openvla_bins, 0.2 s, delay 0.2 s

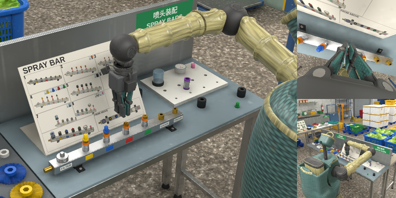R -88 34 1661, -5 84 54, 78 -31 54, 6. Base. Camera 1050, 4 -84 -54

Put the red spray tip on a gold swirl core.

134 135 122 128 128 128 9 128 128 128
